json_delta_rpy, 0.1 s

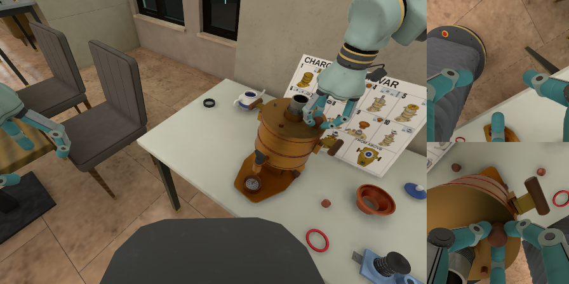R 464 -273 252, 2 2 -100, -95 30 -1, 18, tips 0 -17 146, 15 9 146, -15 9 146. L 314 308 309, 0 0 -100, 70 72 0, 68, tips 0 42 146, 36 -21 146, -36 -21 147. Base. Camera 104 -1 571, 67 -1 -74, -2 -100 0

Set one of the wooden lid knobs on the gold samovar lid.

{"right": {"grip": 0.02, "thumb": {"thumb_x": 0.0, "thumb_y": -6.0, "thumb_z": 3.0}, "index": {"index_x": 7.0, "index_y": 5.0, "index_z": 4.0}, "middle": {"middle_x": -7.0, "middle_y": 4.0, "middle_z": 4.0}}}
